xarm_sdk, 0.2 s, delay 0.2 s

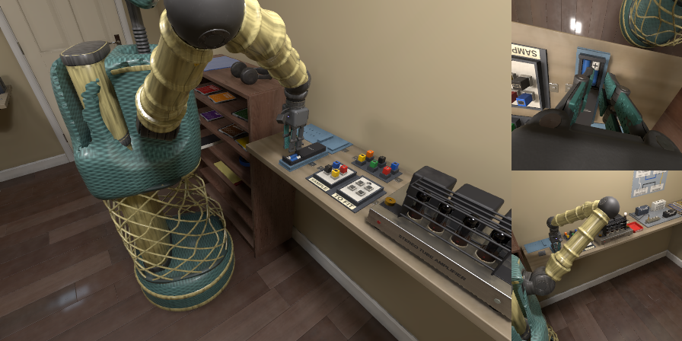R 510 -290 73, 0 1 -100, -23 97 1, 20. Base. Camera 176 -1065 548, 20 79 -58, 97 -26 -2
arm.set_servo_cartesian([509.5, -290.2, 72.7, 179.6, 0.2, -166.7])
arm.set_gripper_position(153)
base.move(0.0, 0.0, 0.0)

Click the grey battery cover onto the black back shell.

arm.set_servo_cartesian([533.7, -246.4, 74.9, 179.9, -0.1, -198.7])
arm.set_gripper_position(473)
base.move(-0.1, 0.0, 0.0)
